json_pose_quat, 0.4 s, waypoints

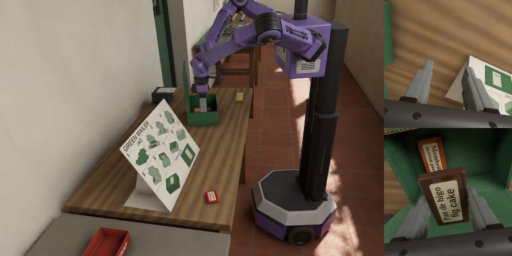R 551 -61 184, 23 0 -97, -1 100 0, 55. L 540 246 192, 0 0 -100, 0 100 0, 45. Base. Camera 515 1518 781, 6 -88 -48, -100 -2 -8
{"right": {"position": [0.551, -0.061, 0.184], "rotation": [0.117, -0.006, 0.993, -0.001], "gripper": 0.055}, "left": {"position": [0.540, 0.246, 0.192], "rotation": [0.000, 0.000, 1.000, 0.002], "gripper": 0.045}, "base": [0.000, 0.000, 0.000]}

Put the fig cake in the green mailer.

{"right": {"position": [0.553, 0.005, 0.095], "rotation": [0.122, 0.001, 0.993, -0.001], "gripper": 0.047}, "left": {"position": [0.540, 0.245, 0.192]}}
